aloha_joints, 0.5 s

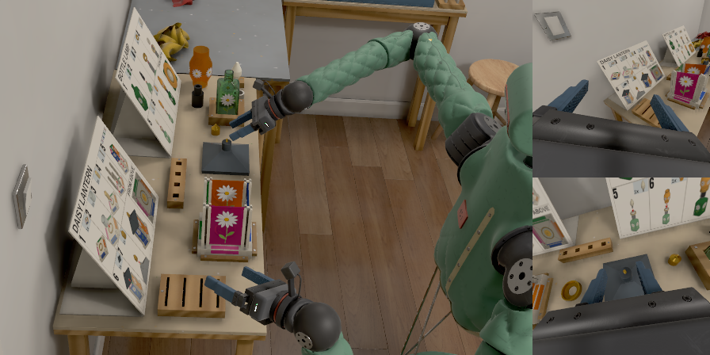R joints 118 91 -122 131 -137 51 59, 679 -499 873, 80 -2 -60, -3 -100 0, 52. L joints 28 29 2 131 -118 67 -29, 716 230 1038, 74 -67 -11, -64 -63 -43, 110. Torso joints 489. Camera 801 1237 2115, -10 -77 -63, -99 6 9
[0.496, 0.501, 0.028, 2.278, -2.053, 1.168, -0.504, 1.00, 2.059, 1.585, -2.137, 2.278, -2.390, 0.882, 1.028, 0.47, 0.489]

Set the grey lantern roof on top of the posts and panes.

[0.496, 0.501, 0.028, 2.278, -2.054, 1.168, -0.503, 1.00, 2.055, 1.589, -2.136, 2.278, -2.405, 0.883, 1.036, 0.47, 0.489]
